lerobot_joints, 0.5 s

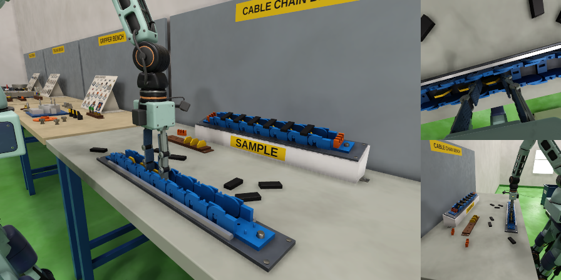R joints 5 34 -24 130 36 23 -59, 352 -164 39, 0 0 -100, 0 -100 0, 52. Torso joints 426. Base. Camera 39 -666 282, 69 68 -26, 70 -71 2
{"j1.pos": 5.1, "j2.pos": 34.0, "j3.pos": -24.3, "j4.pos": 129.8, "j5.pos": 35.8, "j6.pos": 22.8, "j7.pos": -59.1, "grip.pos": 37, "t1.pos": 425.7, "forward.pos": 0.0, "left.pos": 0.0, "turn_left.pos": 0.0}

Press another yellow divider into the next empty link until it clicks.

{"j1.pos": 2.8, "j2.pos": 31.7, "j3.pos": -26.8, "j4.pos": 130.0, "j5.pos": 33.4, "j6.pos": 25.1, "j7.pos": -57.2, "grip.pos": 45, "t1.pos": 425.7, "forward.pos": 0.1, "left.pos": 0.0, "turn_left.pos": 0.0}
